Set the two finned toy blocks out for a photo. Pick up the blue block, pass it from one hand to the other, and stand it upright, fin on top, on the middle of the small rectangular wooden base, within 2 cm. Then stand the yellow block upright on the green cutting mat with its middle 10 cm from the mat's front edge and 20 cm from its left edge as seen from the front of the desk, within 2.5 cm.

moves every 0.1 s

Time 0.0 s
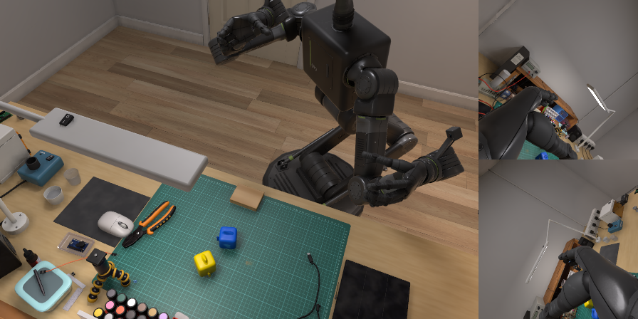C548 R506618467505485401400508494096t515488623i521606624m504606625r487607622l472604602e489680552 L575653380402494521520514597096t515512623i521394624m504394625r487393622l472396602e607729426

R501499502 L501499501
Rm500498500
Ri498500500m500481499r500489501l500498501
Ri496500500m500456485r500458494l502476507 L500498502
Ri495500500m502444462r502436467l506446496
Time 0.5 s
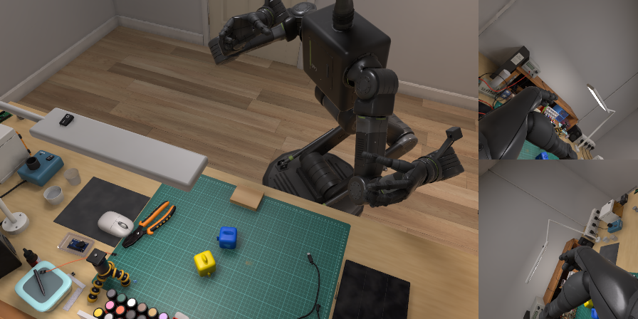C548 R506618467505486401400508494087t515488623i518605624m504574618r487579621l473591608e489680552 L575653380402495521520514597096t515512623i521394624m504394625r487393622l472396602e607729426

Rm502457456r503447447l507438468
Ri498500500m502481467r502475453l504461454
Rl501488464
Rm500499493r500501493l501500483
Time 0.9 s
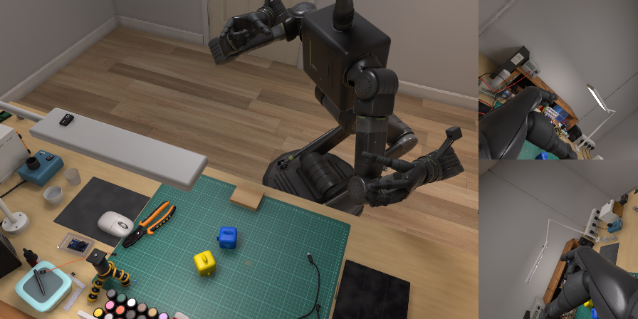C548 R506618467505486401400508494072t515488623i516605624m506544578r490540568l478539564e489680552 L575653380402494521520514597096t515512623i521394624m504394625r487393622l472396602e607729426

R500499501m500500496r500501497l501500495
Rr500500498l501499497 Lm500502500
Rl500500498 Li498500500m500519499r500511501l500502501
Li496500500m500544485r500542494l502524507
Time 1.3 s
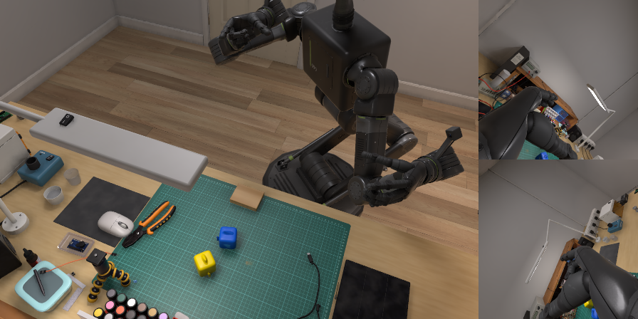C548 R505618467505486401400508494072t515488623i516605624m506544575r490540566l479539560e489680552 L575653380402494521520514597096t515512623i520394624m504405625r487399622l472397603e607729426

Li495500500m502556462r502564467l506554496
Lm502543456r503553448l507562468
Li498500500m502519467r502525453l504539454
Lr501504475l501512464
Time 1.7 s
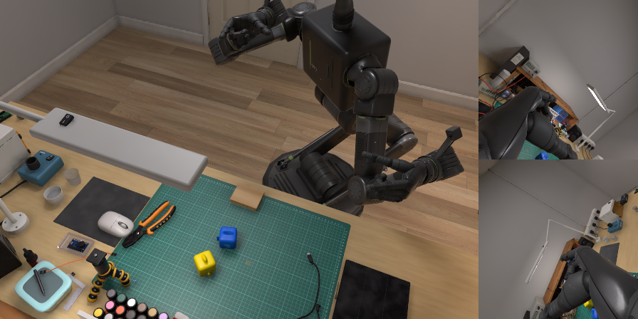C548 R505618467505486401401508494072t515488623i516605624m506544575r490540566l478539560e489680552 L575653380402494521520514597071t515512623i516396624m506456580r490460571l478462570e607729426

Lm500501494l501500483
Li499501500m500500496r500500497l501500495
L501504502501501497500t500494501i499506501l501500496
L502512504504502493500t500489501i500511501l500500498
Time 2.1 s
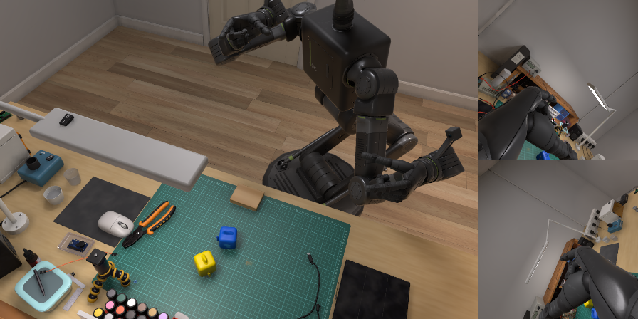C548 R505618467505486401401508494072t515488623i516605624m506544575r490540566l478539560e489680552 L575654380402497521521513597067t515509624i515399625m506456575r490460566l479461560e607729426

L501522506507504488500t500488501i500514501
L499530508510505483500t500487500i500513500
L494536507512506479500t500489500i500506500
L488539506512505477500t500494500i500505500e540496504
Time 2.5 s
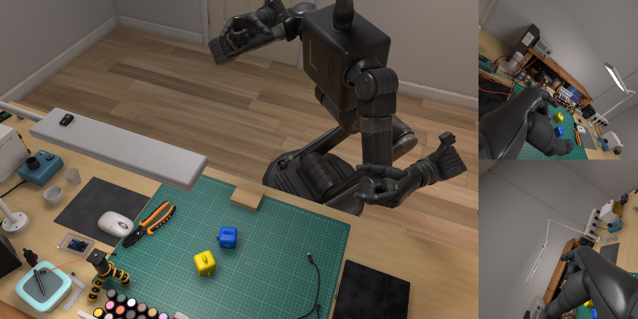C548 R506618467505486401400508494072t515488623i516605624m506544575r490540566l478539560e489680552 L573668383406516529528493596044t515494624i515413625m506456575r490460566l478461560e616729427

L478539504511505475500t500496500i500504500e538492500
L468539502511504475500t500493500i500509500m500500498r500499498l500500499e528488494
L458535499509503476500t500499500i500501500m500500499r500499500l501500500
L450533497506502477500i500498500
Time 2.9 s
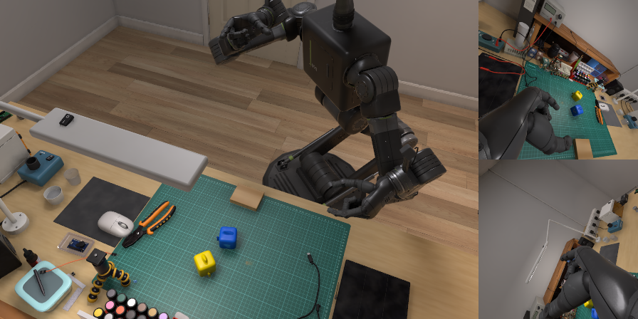C548 R506618467505486401400508494072t515488623i516605624m506544575r490540566l478539560e489680552 L560684383417541538527470592037t515490624i515418625m506456573r490460566l479461559e627725426

L445527496501501480500m500500501r500500501
L442522495498499483500
L441517495494499485500
L440514495491498487500
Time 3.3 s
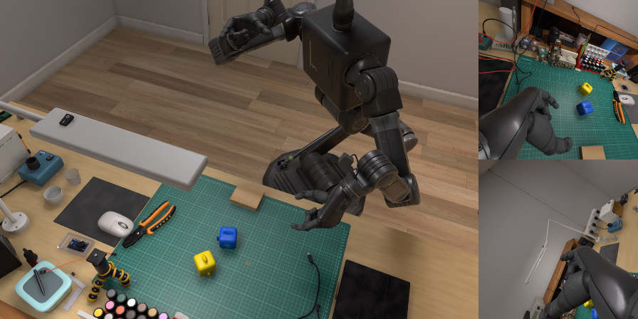C548 R505618467505486401400508494072t515488623i516605624m506544575r490540566l478539560e489680552 L537695381430561536519467592041t515492624i515415625m506456574r490460566l479461560e626715415

L438513496488498489500e473474473
L438512497485498490500e461482480
L441510498483498491500e456488486
L445508500481498493500
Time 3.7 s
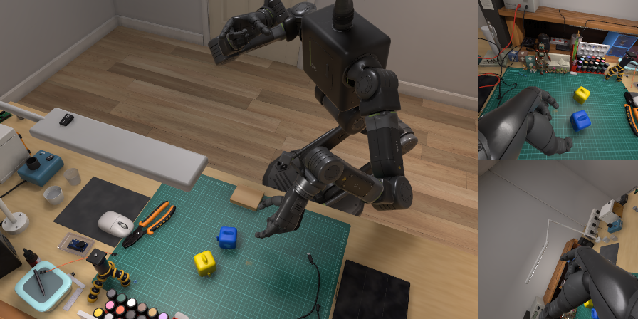C548 R505618467505486401400508494072t515488623i516605624m506544575r490540566l478539560e489680552 L514701378440577521513483598041t515492624i515415625m506456574r490460566l479461560e612707406

L455506501483498495500
L466504503486499497500
L479501502490499499500
L491499502
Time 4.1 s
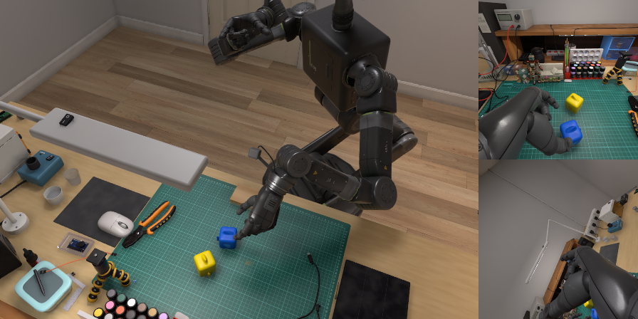C548 R505618467505486401400508494072t515488623i516605624m506544575r490540566l478539560e489680552 L502704378443582507511500599041t515492624i515415625m506456574r490460566l479461560e600706406

L498497501
hold
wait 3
L501497502
hold
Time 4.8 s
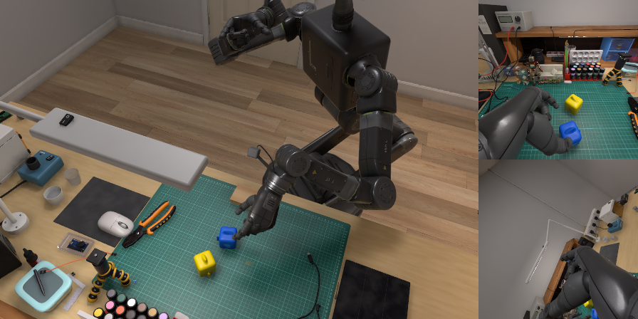C548 R505618467505486401400508494072t515488623i516605624m506544575r490540566l478539560e489680552 L502704378443582506511500599041t515492624i515415625m506456574r490460566l479461560e600706406

hold
hold
R501497502 L501497501
R503491502e502492501 L501490501e494501507
R504481503499500501500e505483505 L501479502e489498514
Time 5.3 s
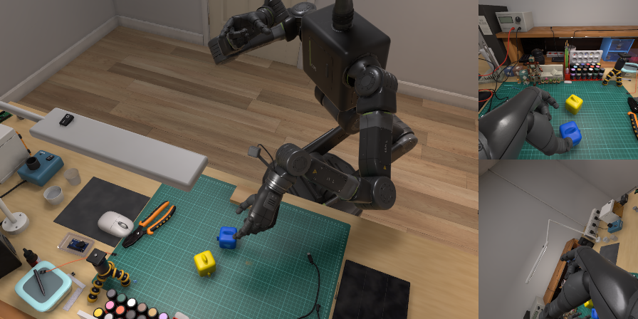C548 R506617467505486401401508494072t515488623i516605624m506544575r490540566l478539560e489679552 L502703378443582506511500599041t515492624i515415625m506456574r490460566l479461560e599706406

R504473503e507475507 L501471502499500501500e486493519
R502471503e508474507 L502470502e485489519
R500473502e508475506 L501474501e484488520
R498478501e507478508 L499479501500500499500e485488521
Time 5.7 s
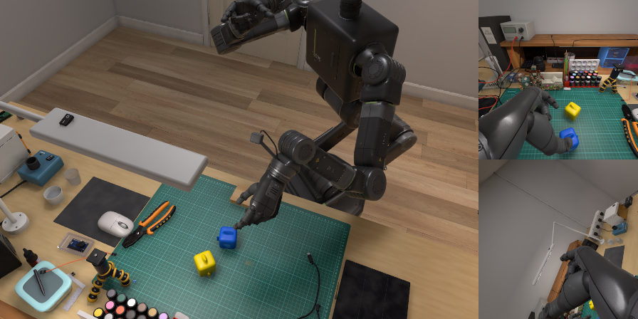C548 R507606467505485401400507494072t515488623i516605624m506544575r490540566l478539560e492669554 L503691378442581506511501599041t515492624i515415625m506456574r490460566l479461560e593703414

R497486500e507483511 L499487501e488490522
R497495500501500499500e505492508 L499495501500500499500e490497519
L500500501e494501511
hold
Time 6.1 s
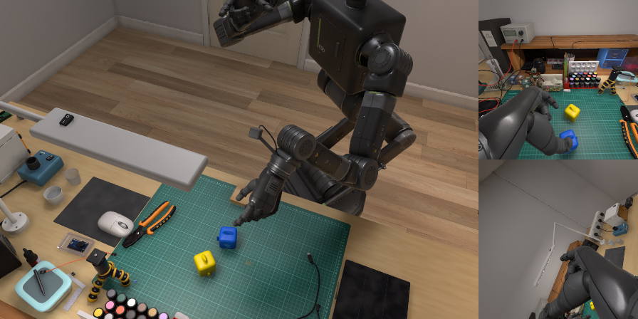C548 R506604467505486401401508494072t515488623i516605624m506544575r490540566l478539560e494665558 L502689378443582507512500599041t515492624i515415625m506456574r490460566l479461560e589701421

hold
hold
L502498502500500500500
L503503505503499496500
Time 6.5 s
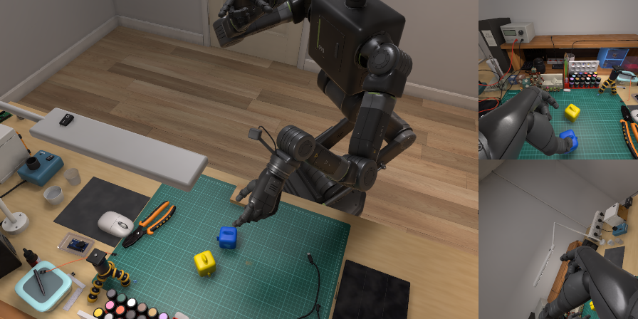C548 R505603467505486401401508494072t515488623i516605624m506544575r490540566l478539560e494665557 L502689378443582506511500599041t515492624i515415625m506456574r490460566l479461560e589701421

L504511508505499494500
L502522506503499496500
L500531502499499500500
L499530499497500503500
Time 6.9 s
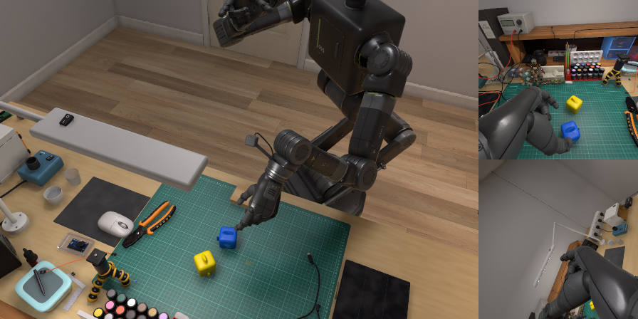C548 R505603467505486401401508494072t515488623i516605624m506544575r490540566l478539560e494665557 L503697380447584508510496599041t515492624i515415625m506456574r490460566l479461560e591703423

L499523499497502505500
L500512500498502504500
L501504501
L501498501499500501500
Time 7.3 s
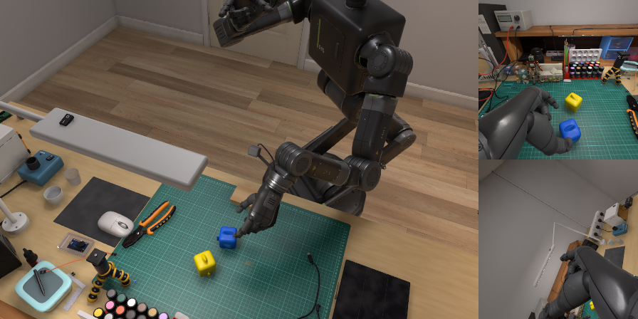C548 R506603467505486401401508494072t515488623i516605624m506544575r490540566l478539560e494665557 L502704379443582507512499599041t515492624i515415625m506456574r490460566l479461560e595707426

L500498501
L500498501
hold
L499505501
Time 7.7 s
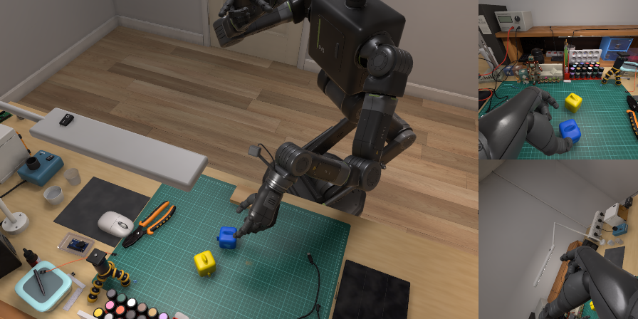C548 R505603467505486401401508494072t515488623i516605624m506544575r490540566l478539560e494665557 L502704379443582507512500599041t515492624i515415625m506456574r490460566l479461560e595707426

L495516502500499500500
L492528502
L491535503
L494535502
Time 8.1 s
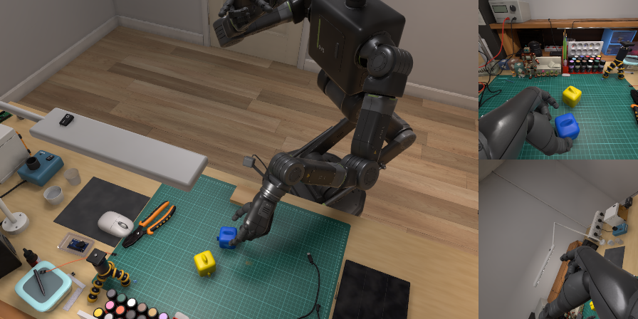C548 R505603467505486401401508494072t515488623i516605624m506544575r490540566l478539560e494665557 L499716379443582507511500599041t515492624i515415625m506456574r490460566l479461560e595710429

L497529502
L500518501
L501508501
hold
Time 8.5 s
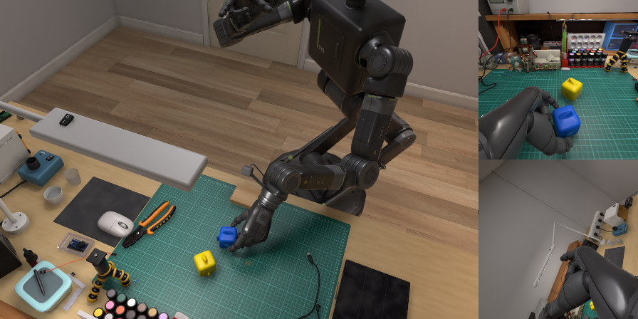C548 R506603467505486401401508494072t515488623i516605624m506544575r490540566l478539560e494665557 L499723379443582506511500599041t515492624i515415625m506456574r490460566l479461560e597712432

hold
hold
Lt500494500i500506500
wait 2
Lt500496500i500505500
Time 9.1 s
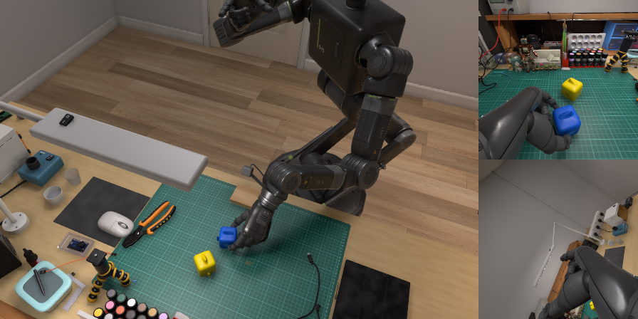C548 R506603467505486401401508494072t515488623i516605624m506544575r490540566l478539560e494665557 L499723379443582506511500599033t515487624i515420625m506456574r490460566l479461560e597712432

Li500505500
Lt500497500i500505500
Lt500501500i500501500
Lt500494499i500506499m500500499r500500499l500500499
Lt500487498i501512498m500500497r500500497l500500497
Lt501482497i502517497
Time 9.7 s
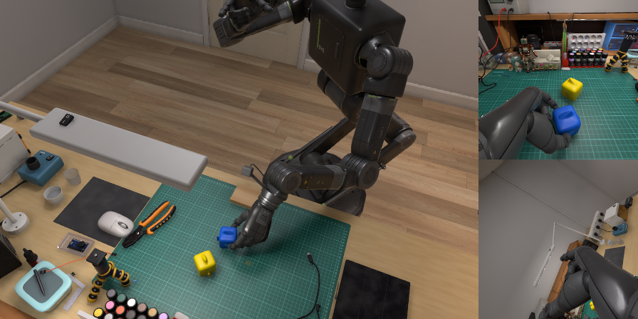C548 R505603467505486401401508494072t515488623i516605624m506544575r490540566l478539560e494665557 L499723379443582506511500599029t515484624i515424625m506456573r490460565l479461559e597712432

Lm500500497r500500497
Lt502482497i502518497m500500497r500500497l501499497
Lm500500497
Lm500500497r500500497
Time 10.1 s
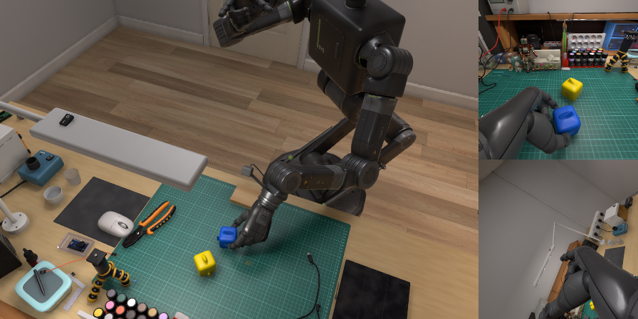C548 R506603467505486401401508494072t515488623i516605624m506544575r490540566l478539560e494665557 L499723379443582506511500599028t515484624i515425625m506456569r490460561l479460555e597712432

Lm500500497r500500497l500500498
R501501501t500503501i500498501 L500497502
R501510498502499501500t500508501i499492501 L500489502m500500497r500499497l500500498e500496495
R503521494505497503500t500511501i499489501 L501479503500501500500
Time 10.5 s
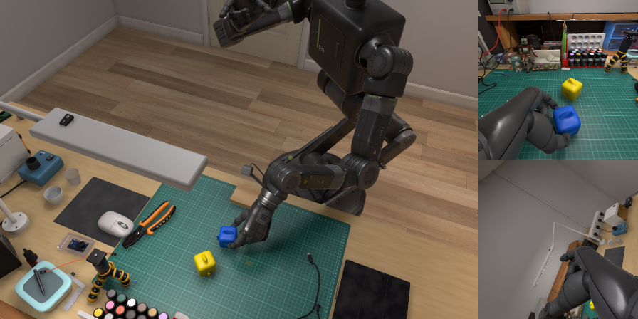C548 R506605466505487401401508494067t515491624i515602625m506544575r490540566l478539560e494665558 L499722380443582506511500599028t515484624i515425625m506456566r490460558l479460553e596712432

R503533489509495504500t500511501i500488501 L506471509500505500500m500500497l500499498
R504541486512493506500t500512500i500488500e500512514 L511470518500510500500
R504544485514491507500t500510500i500494500e498508516 L516474526500514500500m500499498r499499499
R504543485515490507500t500504500i500495500e498504515 L518479529500516500500
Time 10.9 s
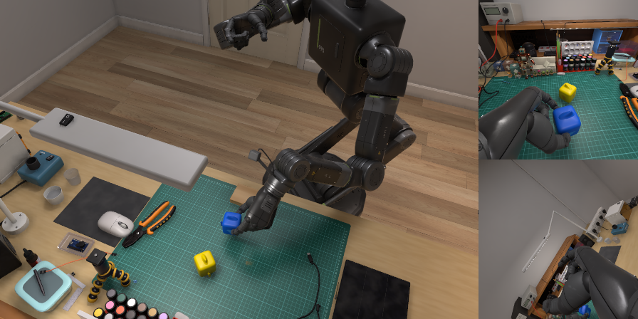C548 R507621461514502401401502486045t515505625i515587625m506544575r490540566l478539560e494670563 L502711385444582513522500598028t515484624i515425625m506456563r490459557l478459551e600710428

R504541485516491507500t500501500e498500511 L518485530500517500500
R504539485516491507500t500505500i500493500m500500498r500500499l501500499e498496508 L518488528500517500500r500498499l500499500
R504538486516491507500t500501500i500499500m500500499r500501500l501500500e497494506 L518491528500518500500
R503537486516491507500t500504500i500496500e497492503 L517492528501518500500
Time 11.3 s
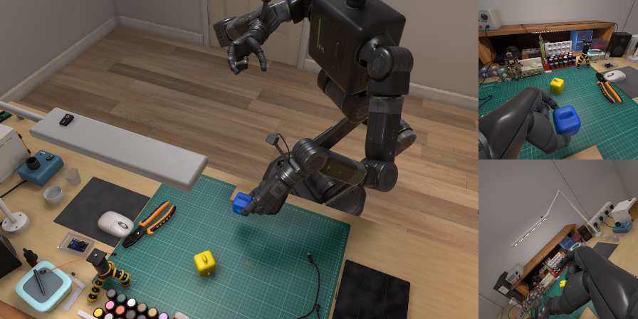C548 R509638454525525407404497473039t515509625i515583625m506544573r490540566l479539559e493670566 L510707397449582525544500590028t515484624i515425625m506455563r490457556l478458551e610710426

R503536486516491507500t500499500i500502500r500500501e497490500 L516493528500518500500
R503536485516490507500m500500501 L517494529500518500500
R504536486516490507500 L518495530500517500500
R504536486516491507500 L518494531501517500500
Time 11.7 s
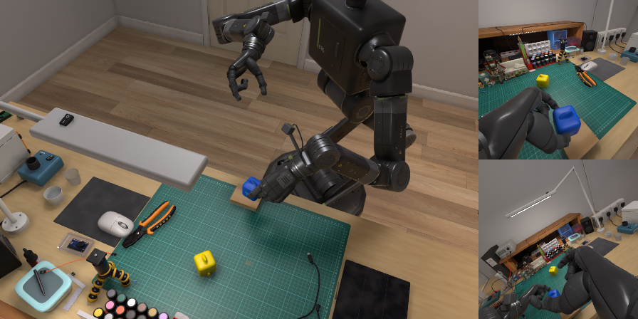C548 R511654448534548419409495459041t515508625i515584625m506544574r490540566l479539560e493666565 L516705409456582536564500577028t515484624i515425625m506455563r490457556l478458551e618709425

R504538485516491508500i500501500 L518495532501516500500
R504539484516491508500e501489484 L517496530500513500500
R505542483516491507500e502490481 L515498525500509500500
R506543483515491507500e504493478 L511498519500505500500
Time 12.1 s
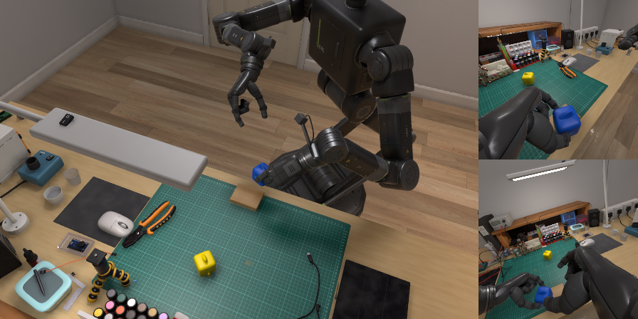C548 R512671442537567436415496447041t515508625i515585625m506544574r490540566l479539560e493662559 L523704421463582544577500564028t515484624i515425625m506455563r490457556l478458551e625708426

R506543484514492506500e507498477 L506499511
R506540485512493506500e508500477 L502498505
R506533489509495505500
R505525493506497503500 L501499501500501500500
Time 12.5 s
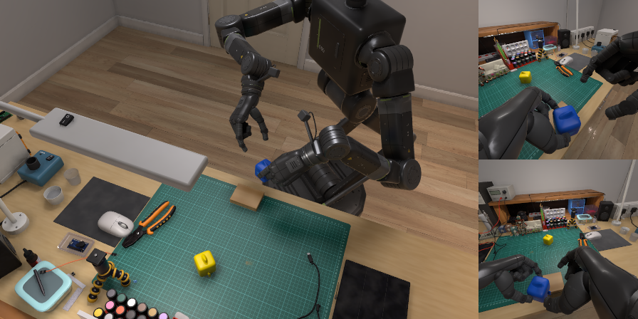C548 R515688436537580452421499439041t515508625i515585625m506544574r490540566l479539560e496662551 L525704423464582545578500563028t515484624i515425625m506455563r490457556l478458551e626709426

R503512497
R501503500501499501500
R500499502
R500499502500500500500
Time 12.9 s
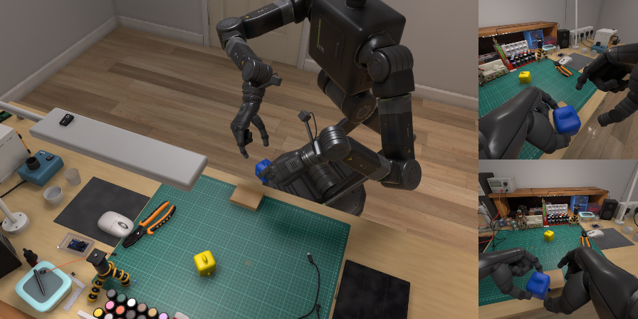C548 R515692435536582455422500437041t515508625i515585625m506544574r490540566l479539560e497663549 L525704423464582545578500562028t515484624i515425625m506455563r490457556l478458551e626709426

hold
R502502499
R506509495500501500500
R510517491
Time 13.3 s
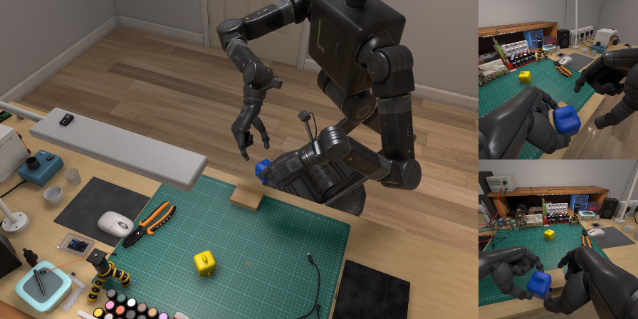C548 R516695434536582455422500438041t515508625i515585625m506544574r490540566l479539560e497664548 L525704423464582545578500562028t515484624i515425625m506455563r490457556l478458551e626709426

R513522488
R511521488
R510518491e508508489
R505511495
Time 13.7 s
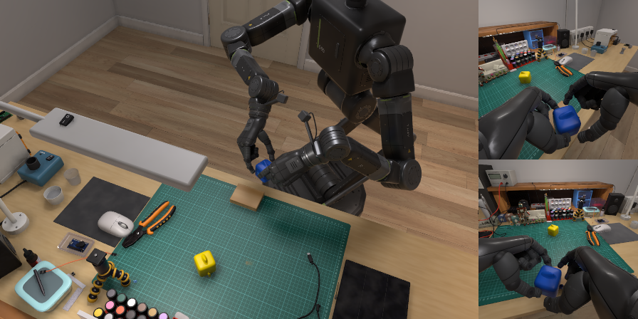C548 R520703429536582455422501438041t515508625i515585625m506544574r490540566l479539560e501669544 L525704423464582545578500562028t515484624i515425625m506455563r490457556l478458551e626709426

hold
R501500501
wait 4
R500498502
R500497502
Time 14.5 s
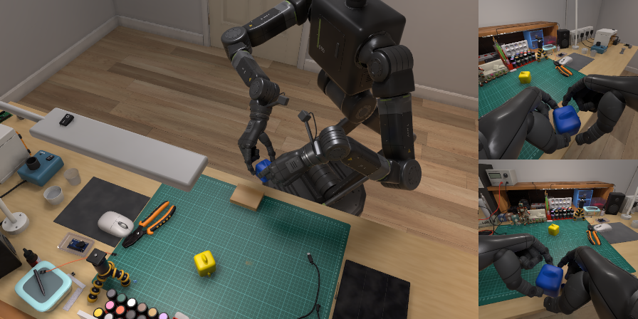C548 R521703429536582455422500438041t515508625i515585625m506544574r490540566l479539560e501669543 L525704423464582545578500562028t515484624i515425625m506455563r490457556l478458551e626709426

hold
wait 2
Rt500504500i500495500
hold
Ri500495500
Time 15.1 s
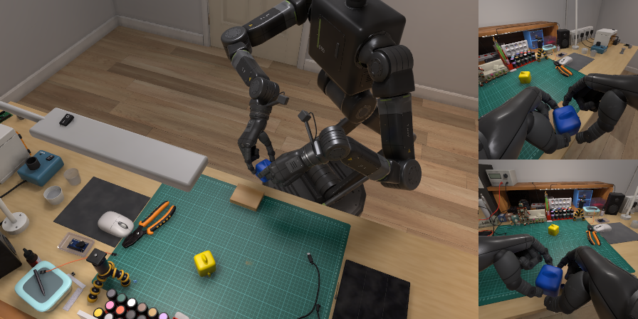C548 R521703429536582455422500438037t515511625i515582625m506544574r490540566l479539560e501669543 L525704423464582545578500562028t515484624i515425625m506455563r490457556l478458551e626709426

Rt500503500i500495500
Rt500503500i500495500
Rt500503500i500495500
Rt500504500i500500499
Rt500504500i500501500
Rt500504500
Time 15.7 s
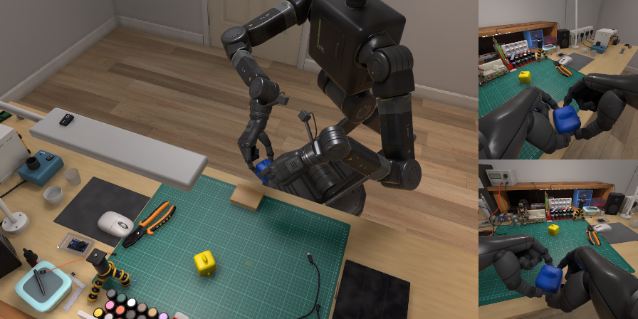C548 R521703429536582455422500438030t515516625i515578625m506544574r490540566l479539560e501669543 L525704423464582545578500562028t515484624i515426625m506455563r490457556l478458551e626709426

Rt500500499i500499501
Rt500506499i501492499m500500499r500500499l500500499
Rt501512498i502486498m500500497r500500497l500500497
Rt501517497i502482497
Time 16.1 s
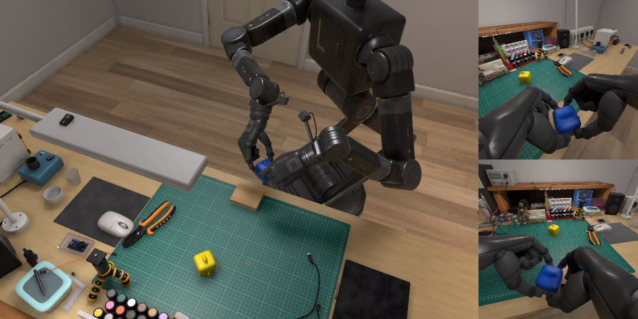C548 R521703429536582455422500438028t515517624i515577625m506544573r490540565l479539559e501669543 L525704423464582545578500562028t515484624i515426625m506455563r490457556l478458551e626709426

Rt501517497i501484497m500500497r500500497
Rt501518497i501483497m500500497r500500497l501501497
Rm500500497
Rm500500497r500500497
Rm500500497r500500497l500500498
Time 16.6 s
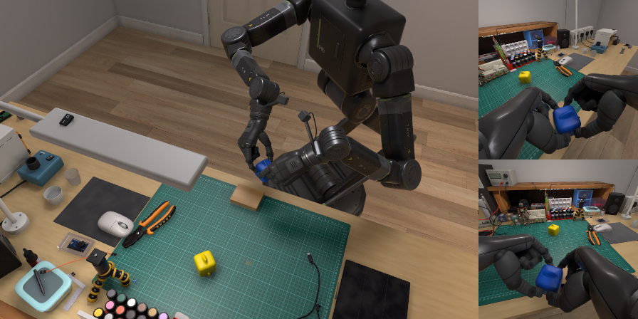C548 R521703429536582455422500438027t515518624i515577625m506544568r490540561l479540555e501669543 L525704423464582545578500562028t515484624i515426625m506455563r490457556l478458551e626709426

hold
Rm500500497r500501497l500500498 Lt502486498i501513497
Lt500495500i500504500
Rm501500497l500501498 Lt500501500i500499500
Lt500501500i500499500
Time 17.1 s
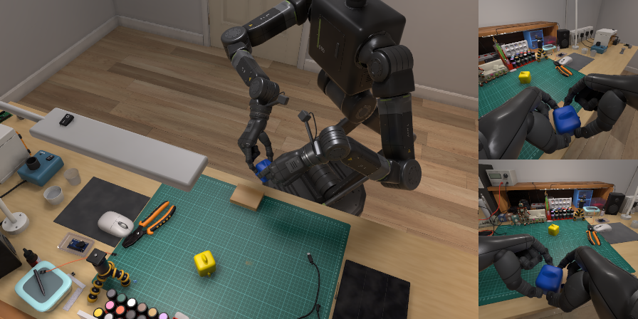C548 R521703429536582455422500438027t515518624i515577625m506544564r490541557l478540552e501669543 L525704423464582545578500562031t515485624i515424626m506455563r490457556l478458551e626709426

Rm500501498r500501499 Lt500502500i500498500
Lt500502500i500498500
Lt500505500i500493500m500501502r500501501l500501501
Rr499502499l500501500 Lt500506500i500492500m500501506r500500503l500500503
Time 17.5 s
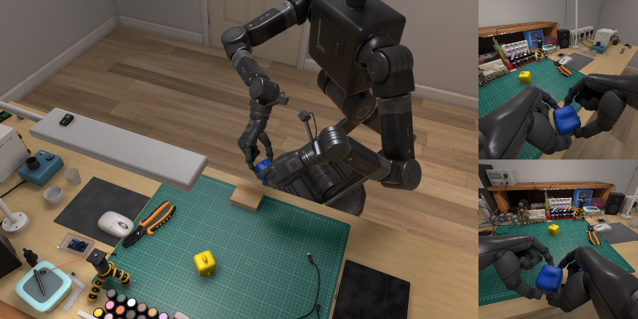C548 R521703429536582455422500438027t515518624i515577625m506545563r490541556l478541551e501669543 L525704423464582545578500562036t515489624i515419626m506456564r490457556l478459551e626709426

Lt500504500m500502507r500501504l501502505
Lm500501507r500502507l501501503
L501497501m500500506l501502505
L502488499r500500503
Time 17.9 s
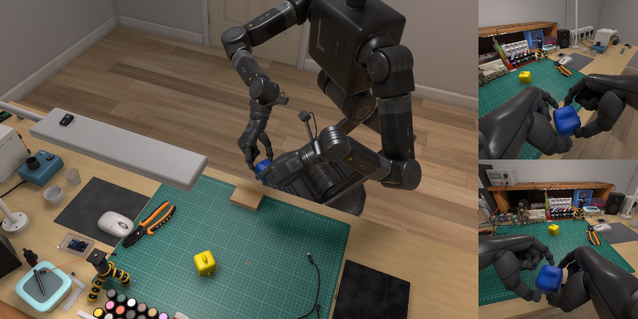C548 R521703429536582455422500438027t515518624i515577625m506545563r490543556l478542551e501669543 L525703423464582545578500562041t515492624i515415626m506457572r490459563l479461557e626709426

L504476495r500500502l500501504
L502466486m500500501r500500502
R500498501 L497464478500499500500
R494494497e498489496 L488473470499493499500r500501501
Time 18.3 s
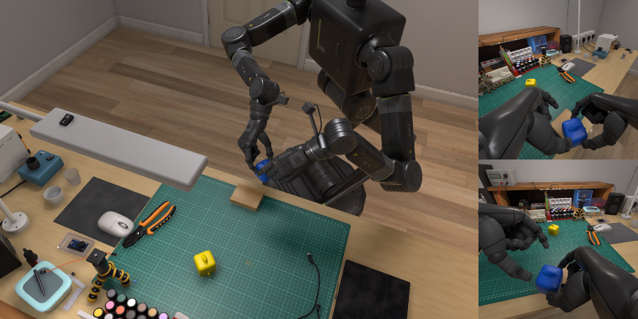C548 R521703429536582455422500438027t515518624i515577625m506545563r490543556l478542551e501669543 L525691416464582544578500563041t515492624i515415626m506457574r490459565l478461560e622703419

R486491492e497479493 L480485467499487498500r500501501
R477494487e500481490 L477496468498483497500
R472502484500499500500e505491488 L478499471497481497500
R476514486e508503488 L480501475497480497500
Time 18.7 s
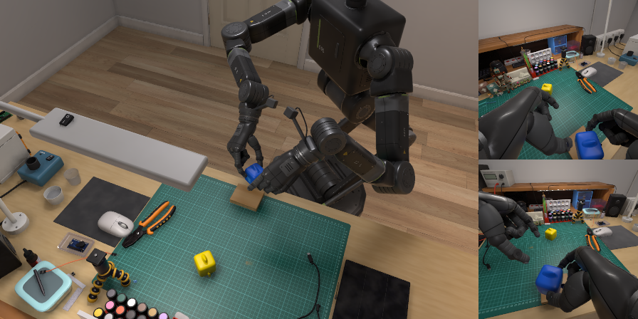C548 R511703423537582456422501437027t515518624i515577625m506545563r490543556l478542551e501663540 L516690403458585533561499579041t515492624i515415626m506457574r490460566l478461560e613698414

R482522490e509510490 L482502478497480498500
R491524495e508513493 L482503479497480498500
R496519499e505510496 L483502480497480497500
R500510501 L483502480497480497500
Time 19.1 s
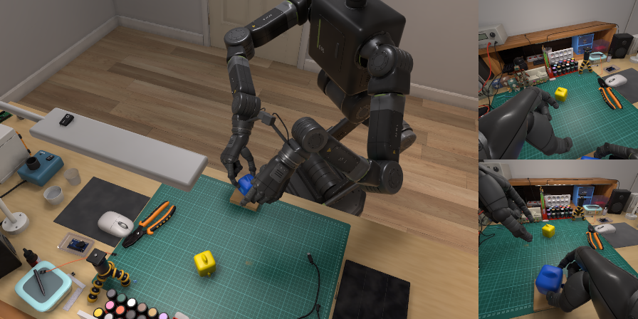C548 R508712421537582456422501437027t515518624i515577625m506545563r490543556l478542551e504667537 L508691393455587518537500593041t515492624i515415626m506457574r490460566l478461560e604697414

L483503481497481497500
R501499501 L483504481496481497500
L483504482497480497500
L483504482497480497500
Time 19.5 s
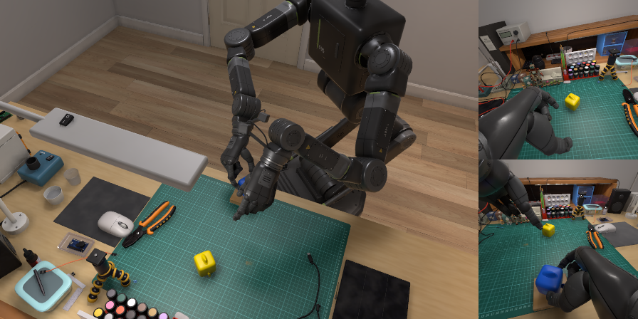C548 R508712421536582455422501437027t515518624i515577625m506545563r490543556l478542551e504668537 L501694385456590503511502599041t515492624i515415626m506457574r490460566l478461560e592696415

L482504481497481497500
R500498501500499500500 L482505480497481497500
L481506480497480497500
L480507480496480497500
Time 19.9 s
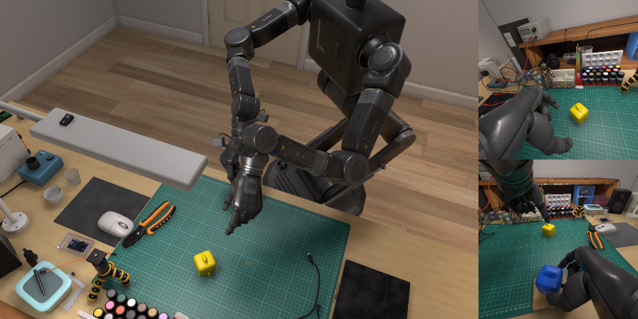C548 R507712421537582456423501437027t515518624i515577625m506545563r490543556l478542551e504667537 L494696375461591489484506599041t515492624i515415626m506457574r490460566l478461560e580692418

L479508479496481497500
L480510478497482497500
L481511479498483497500
L484511483498487498500
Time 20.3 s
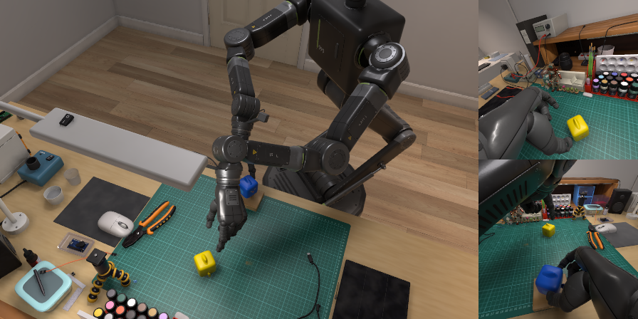C548 R507712421537582456423501437027t515518624i515577625m506545563r490543556l478542551e504667537 L486701366470592477461510592041t515492624i515415626m506457574r490460566l478461560e565685423

L489510489498491499500
L495506495
L499502499499498500500
hold
